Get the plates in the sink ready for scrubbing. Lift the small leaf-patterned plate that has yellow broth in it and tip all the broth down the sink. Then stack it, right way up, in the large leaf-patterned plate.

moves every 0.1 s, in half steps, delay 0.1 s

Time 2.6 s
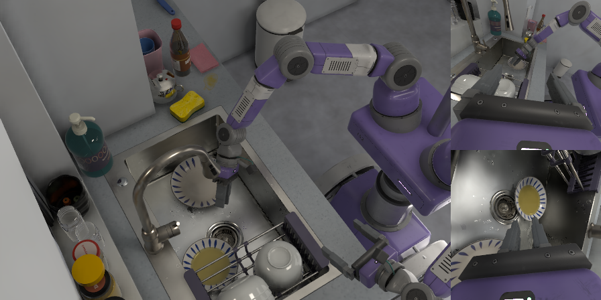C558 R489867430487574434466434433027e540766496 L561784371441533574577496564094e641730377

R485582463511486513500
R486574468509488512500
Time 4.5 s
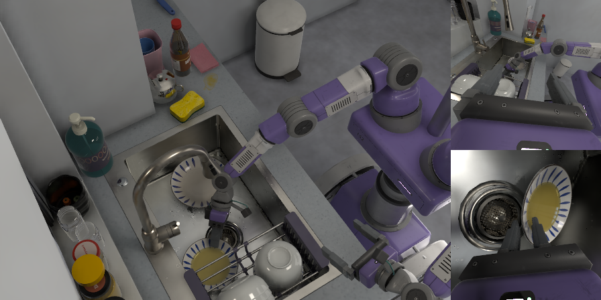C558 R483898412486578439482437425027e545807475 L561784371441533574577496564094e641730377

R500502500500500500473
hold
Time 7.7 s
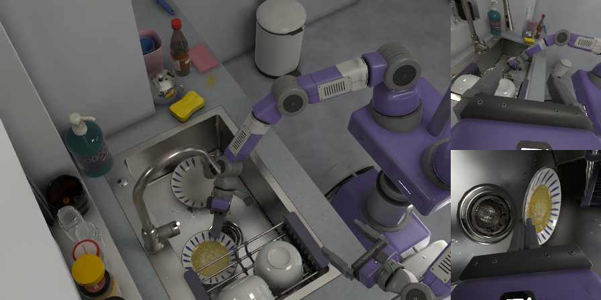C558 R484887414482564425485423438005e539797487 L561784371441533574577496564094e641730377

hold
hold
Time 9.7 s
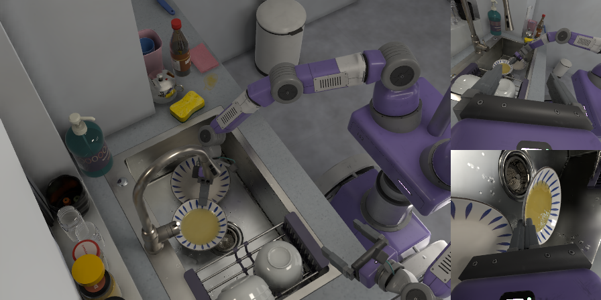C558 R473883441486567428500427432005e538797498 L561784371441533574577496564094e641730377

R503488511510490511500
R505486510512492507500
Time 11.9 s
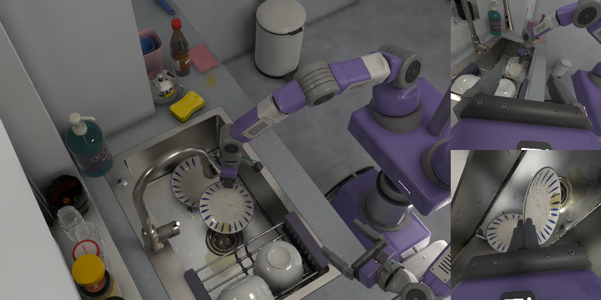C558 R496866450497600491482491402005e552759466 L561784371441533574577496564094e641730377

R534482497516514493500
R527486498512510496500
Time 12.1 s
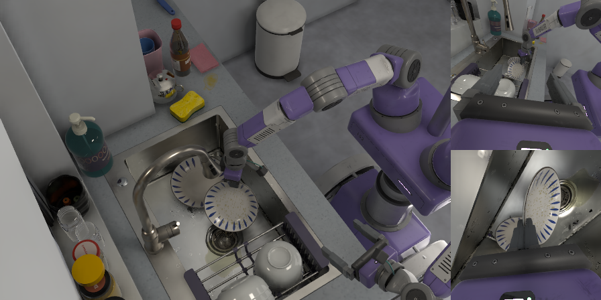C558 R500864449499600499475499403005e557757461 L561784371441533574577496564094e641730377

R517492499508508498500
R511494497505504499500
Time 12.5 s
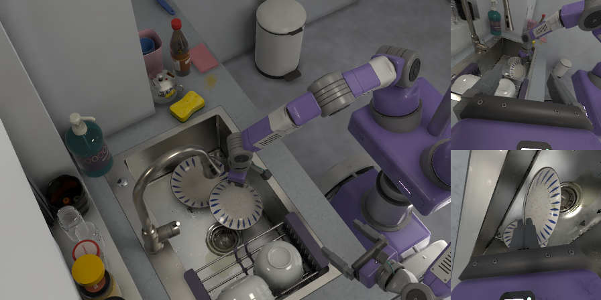C558 R504863449501600505471505405005e560757456 L561784371441533574577496564094e641730377

R498492492507500497500
R500494493507500497500
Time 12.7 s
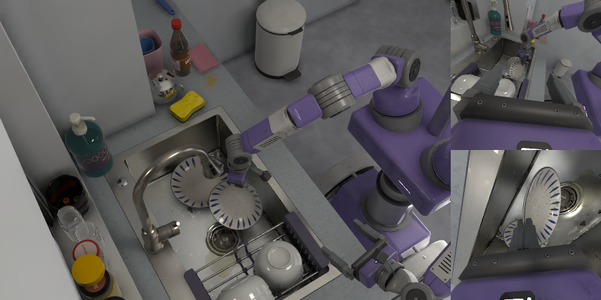C558 R504862448502600508471508405005e561758455 L561784371441533574577496564094e641730377

R497494493505500499500
R497494493504500500500
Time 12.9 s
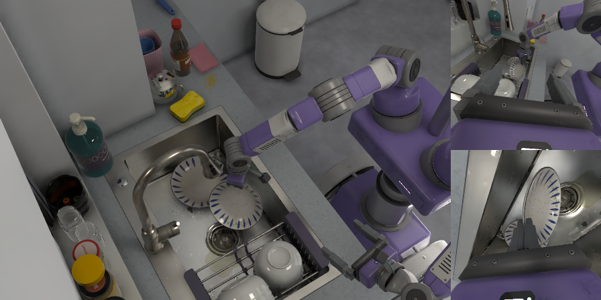C558 R503861448504599510471511405005e561759454 L561784371441533574577496564094e641730377

R499494495504500500500
R499494495503500499500
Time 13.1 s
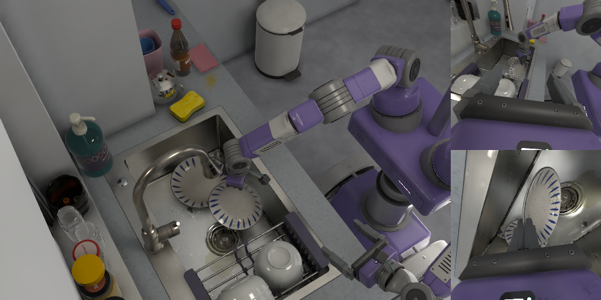C558 R503861447503599512471513405005e561760453 L561784371441533574577496564094e641730377

R499496497
hold
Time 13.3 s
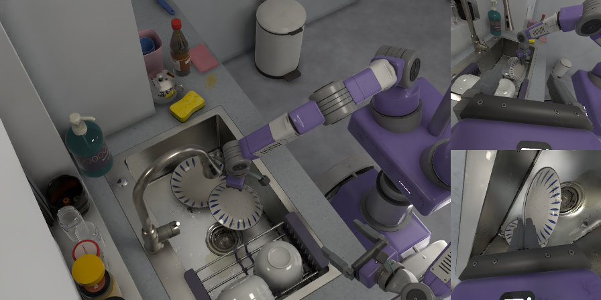C558 R503861446504599513471514405005e562761453 L561784371441533574577496564094e641730377

R500498500500500500500
R500498500
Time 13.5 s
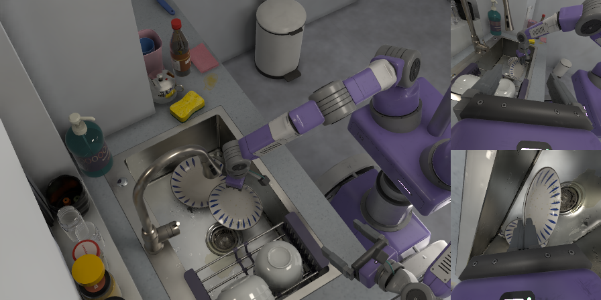C558 R503861447504599513471514405005e562761453 L561784371441533574577496564094e641730377

hold
R498500499498504503500
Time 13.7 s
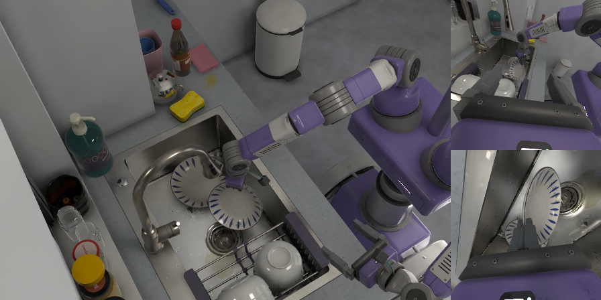C558 R503861447504599513471514405005e562761453 L561784371441533574577496564094e641730377

R494500499494508506500
R488500497489516510500e504492500
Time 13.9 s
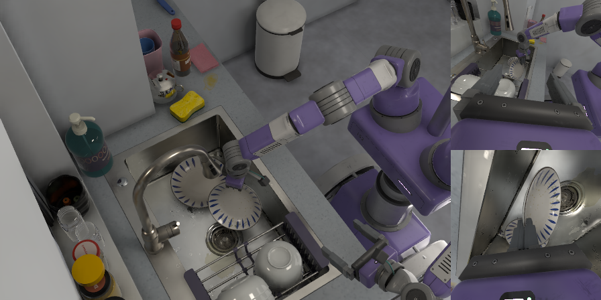C558 R503861446503599512469513406005e562761453 L561784371441533574577496564094e641730377

R481502496485524514500e502490504
R481504493482526517500e500484507
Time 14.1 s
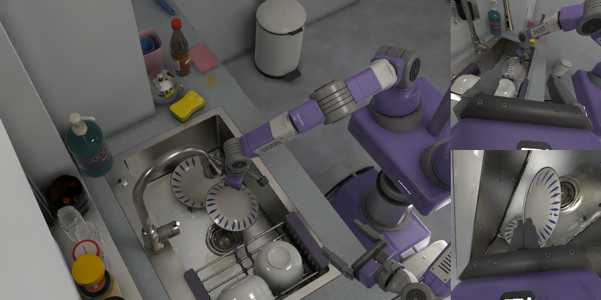C558 R501861446499600508462507408005e562760453 L561784371441533574577496564094e641730377

R480504495481528519500
R480504495481528519500
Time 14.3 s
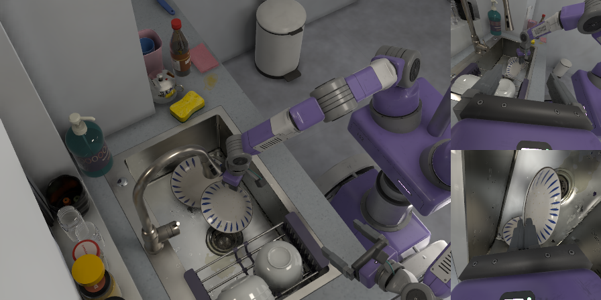C558 R499862445493600502453498412005e562759453 L561784371441533574577496564094e641730377

R479502497482528517500
R479502497481528516500
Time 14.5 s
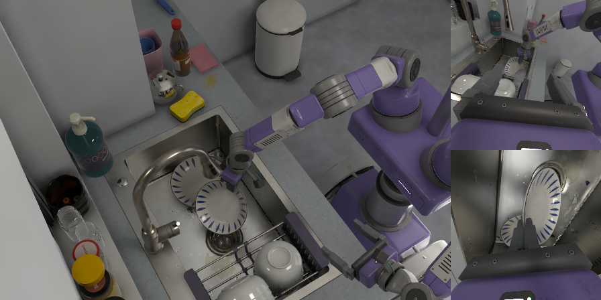C558 R497862445486599496444489418005e562757455 L561784371441533574577496564094e641730377

R479502497480530518500
R479502497481530519500
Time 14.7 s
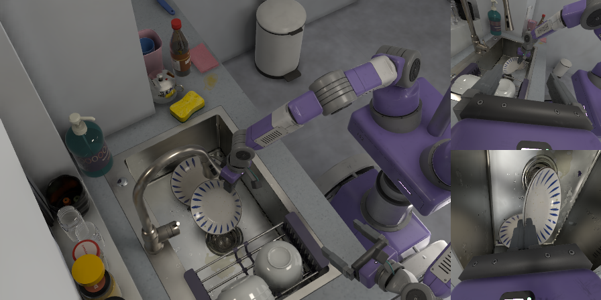C558 R494863445479597491436480426005e561755456 L561784371441533574577496564094e641730377

R479502497481528519500
R479502497481528519500
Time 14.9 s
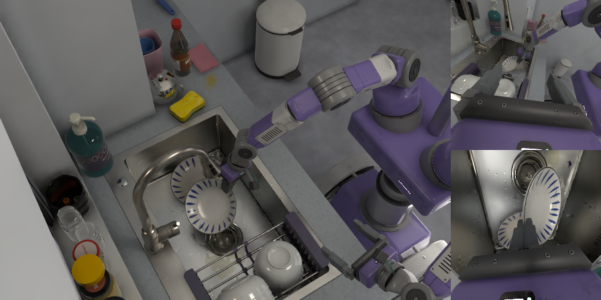C558 R492863444471595488430470435005e561754458 L561784371441533574577496564094e641730377

R478502498481528519500
R479502497481528516500
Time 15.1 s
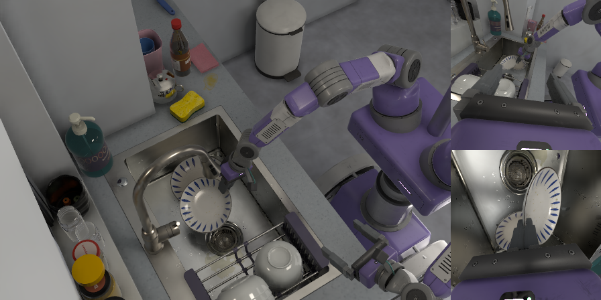C558 R490864444463592485426461445005e559752462 L561784371441533574577496564094e641730377

R479502499481528516500
R479500499481528519500
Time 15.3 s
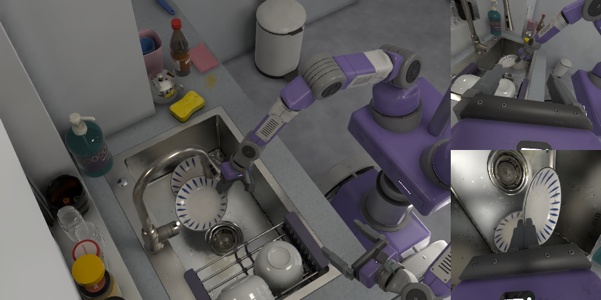C558 R487864444456588483423453456005e555752467 L561784371441533574577496564094e641730377

R477498500483528520500
R477496500485530517500
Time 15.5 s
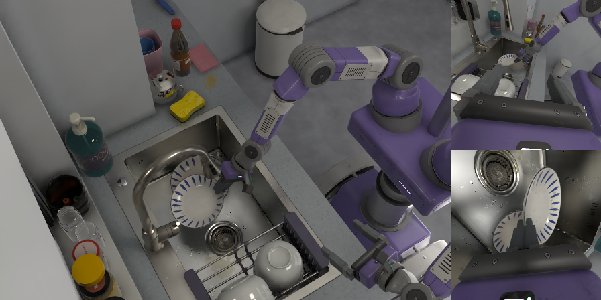C558 R485865444448584483423445467005e550753477 L561784371441533574577496564094e641730377

R482500503489532514500
R486504508494534513500
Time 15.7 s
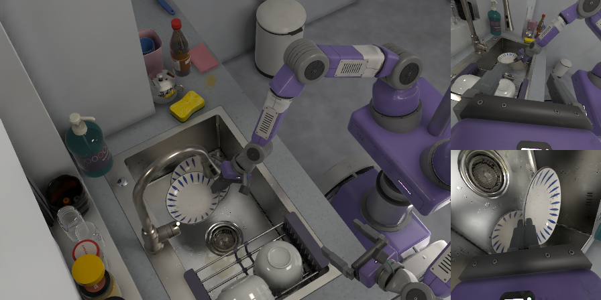C558 R483865444442580486423440479005e547755482 L561784371441533574577496564094e641730377

R488506512498536511500
R489506510499536509500
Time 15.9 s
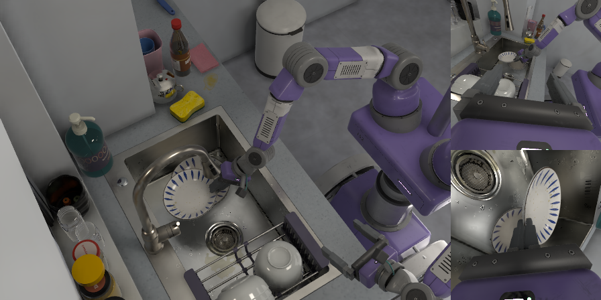C558 R482866445437577493423437490005e546757482 L561784371441533574577496564094e641730377

R489506510501536510500
R488504512501536510500
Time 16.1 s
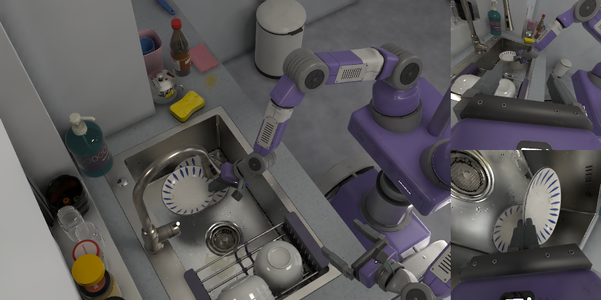C558 R480866446435576502424435500005e546759478 L561784371441533574577496564094e641730377

R490506513501536510500
R491506511501536510500
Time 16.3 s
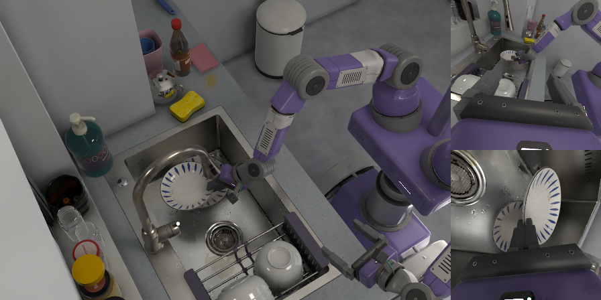C558 R479867448433574511427432511005e547762475 L561784371441533574577496564094e641730377

R493508512499538509500
R496518514500538507500
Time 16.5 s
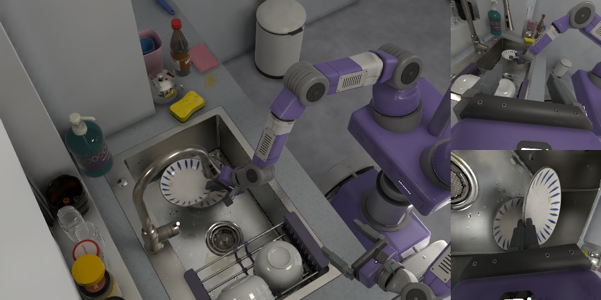C558 R478868449433571521431430520005e547765472 L561784371441533574577496564094e641730377

R501530517501536505500
R509542517501536503500
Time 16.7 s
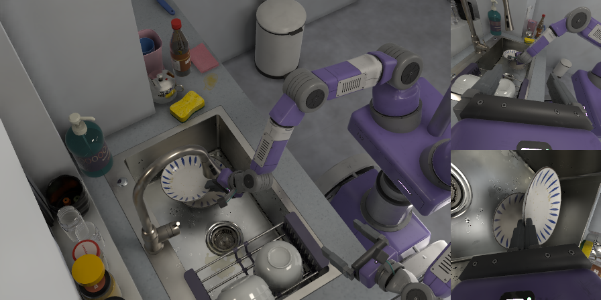C558 R478871451436570531436429530005e547770470 L561784371441533574577496564094e641730377

R510548518501538503500
R510550518501536503500
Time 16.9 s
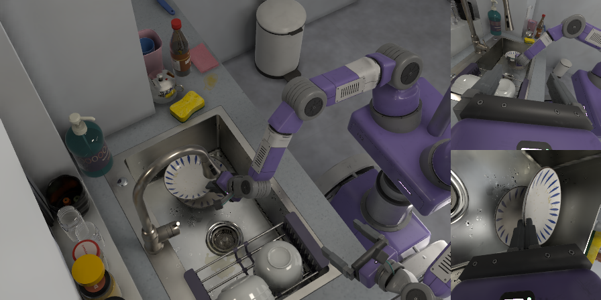C558 R479875453441570539441429539005e547776468 L561784371441533574577496564094e641730377

R511546516501532503500
R510534511501524503500
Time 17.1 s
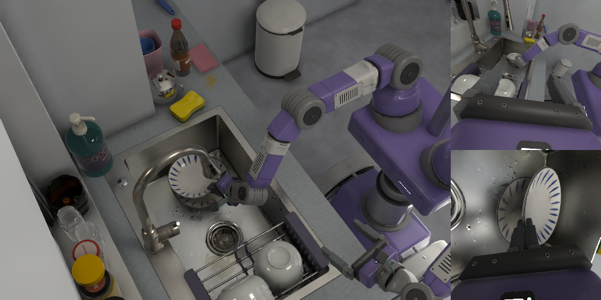C558 R480881455446570547447429546005e547784466 L561784371441533574577496564094e641730377

R506522509501516503500
R502508504
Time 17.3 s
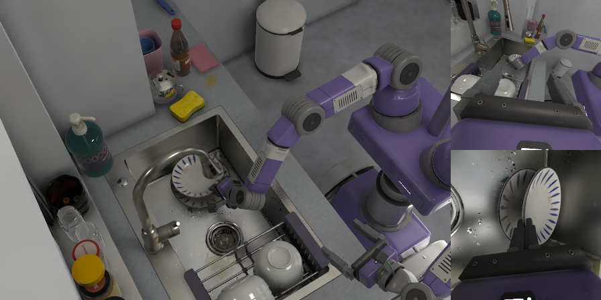C558 R481884456450570551452428550005e547790465 L561784371441533574577496564094e641730377

R500500500502502501500
hold
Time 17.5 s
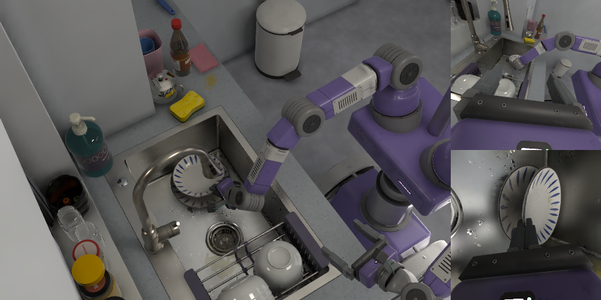C558 R482885456451570552453428551005e547792465 L561784371441533574577496564094e641730377

hold
R502512501
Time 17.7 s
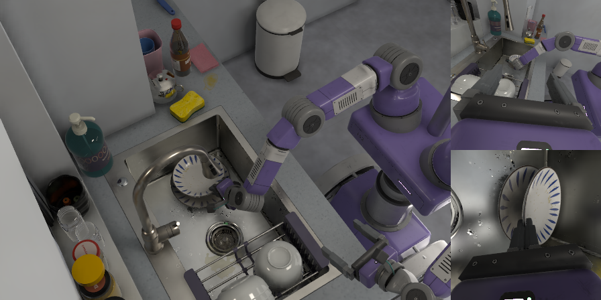C558 R481885456451570553453428551005e548793465 L561784371441533574577496564094e641730377

R502524501500500500500
R502532501
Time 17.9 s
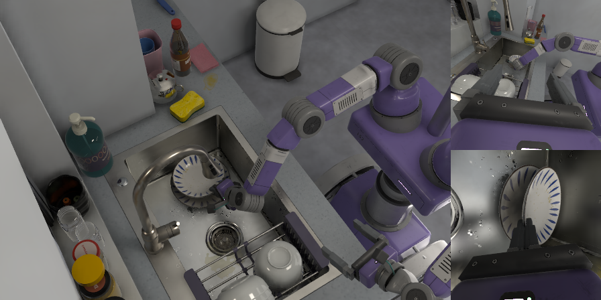C558 R482887456451570552453428551005e548794465 L561784371441533574577496564094e641730377

R500528500500500500500
R503522499500500500500
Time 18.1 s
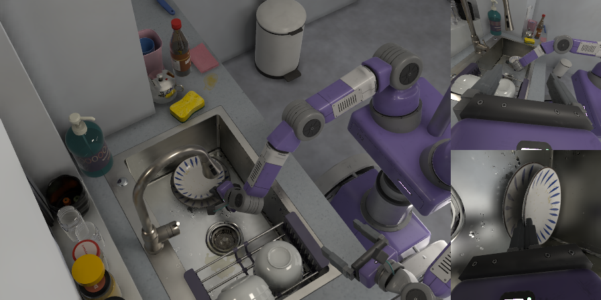C558 R482891456452570552452429552005e548797465 L561784371441533574577496564094e641730377

R501514498
R500506500
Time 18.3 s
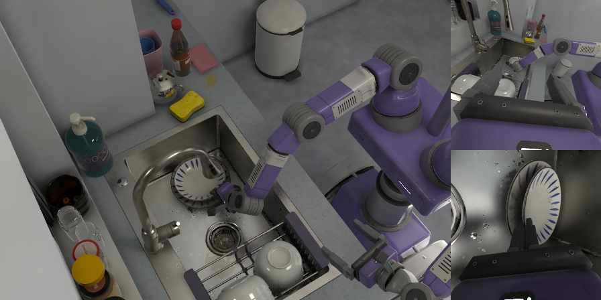C558 R482893456452571552452429552005e549800465 L561784371441533574577496564094e641730377

hold
hold
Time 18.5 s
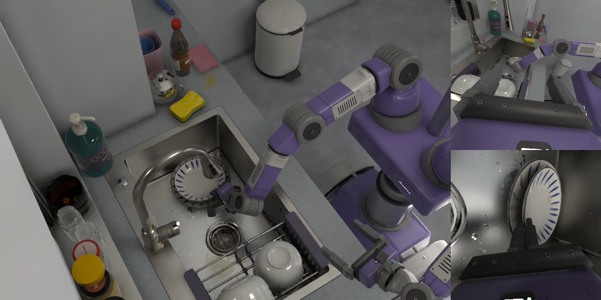C558 R482893456452571552452429552005e549801465 L561784371441533574577496564094e641730377

hold
R500498500500500500510
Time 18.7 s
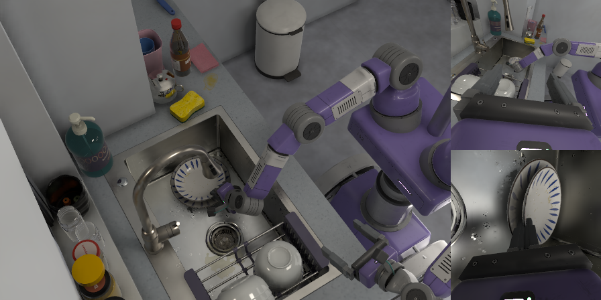C558 R482893456452571552452429552005e549801465 L561784371441533574577496564094e641730377

R497496501500500500511
hold
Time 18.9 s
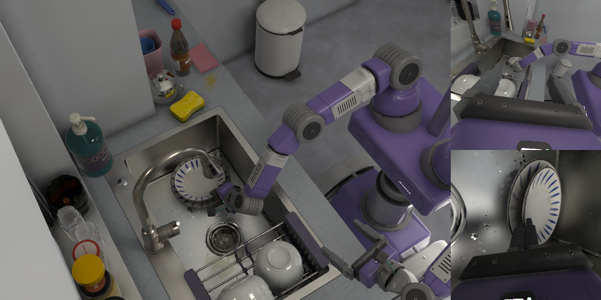C558 R482893456452571552452430552007e549801465 L561784371441533574577496564094e641730377

hold
hold
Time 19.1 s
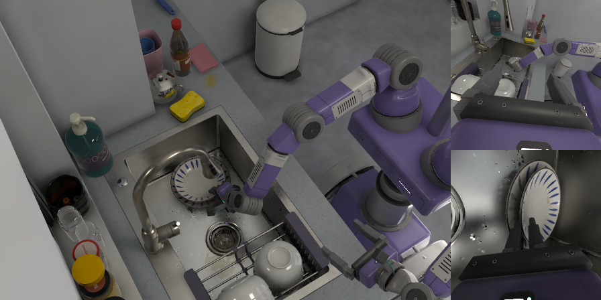C558 R481893457452571552452430552016e549801465 L561784371441533574577496564094e641730377

hold
R503498499498500499500
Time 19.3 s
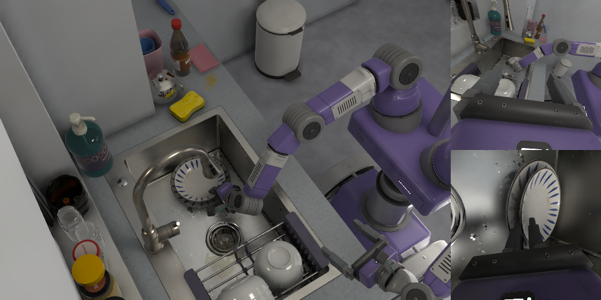C558 R481893456452571552452429552016e549801465 L561784371441533574577496564094e641730377

R505494496497500498500
R507488492496500495500
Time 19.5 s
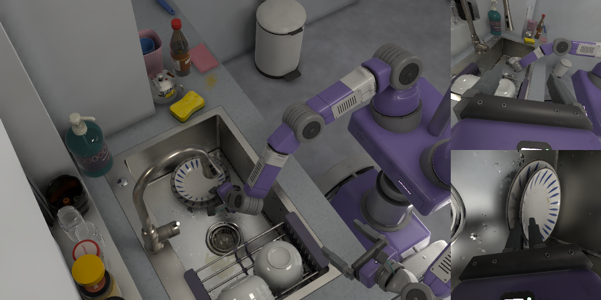C558 R482893456452572551452430553016e548800465 L561784371441533574577496564094e641730377

R509482489494500494500
R512480488494500494500
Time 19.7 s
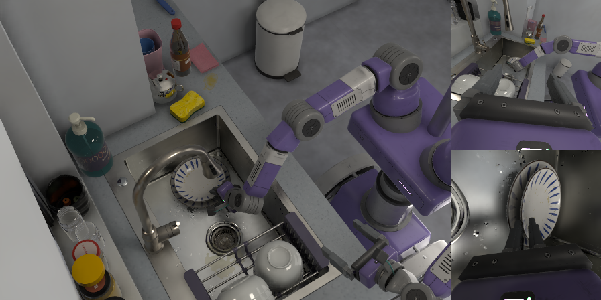C558 R483891455454573550450432554016e548798466 L561784371441533574577496564094e641730377

R512476488492500493540
R511462490491500492540
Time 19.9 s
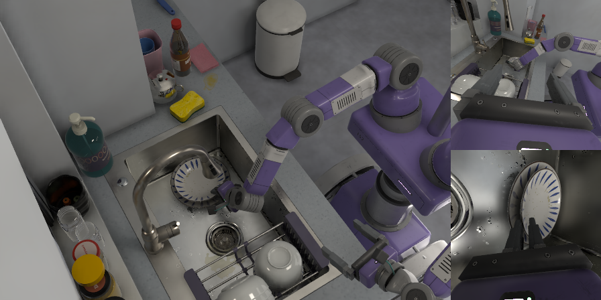C558 R484889454455575548449434555016e547795466 L561784371441533574577496564094e641730377

R507448492492498490540
R508432495494490491540
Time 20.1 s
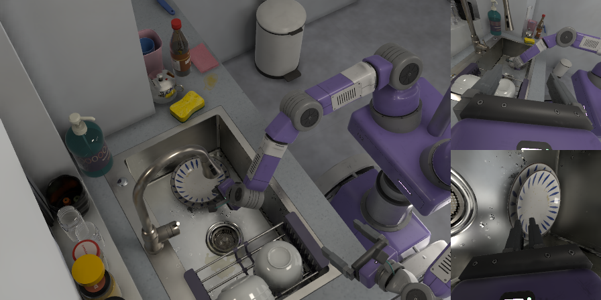C558 R485884453457578545447438557016e546789468 L561784371441533574577496564094e641730377

R508422495494482494540
R505414499496474495540
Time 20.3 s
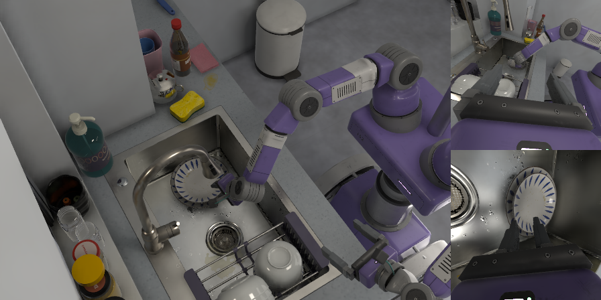C558 R486877453457580541442441556038e545781470 L561784371441533574577496564094e641730377

R504412500498470496534
R504412500499468497500
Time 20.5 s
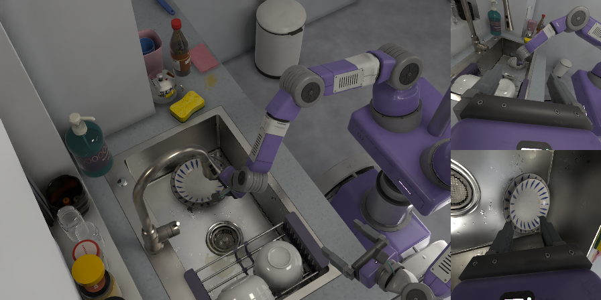C558 R486867452455582536436442551061e545770474 L561784371441533574577496564094e641730377

R507416500499468497500
R504434500499476497500
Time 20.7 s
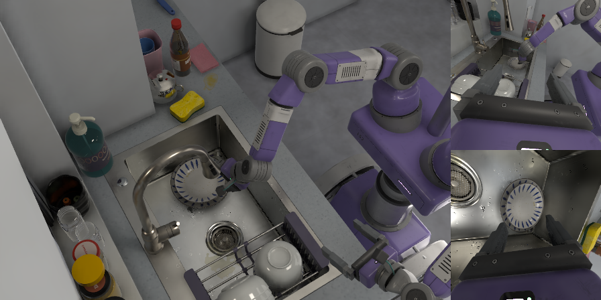C558 R487858452451582530430443542080e546760478 L561784371441533574577496563094e641730377

R502456501499484497500
R502480501
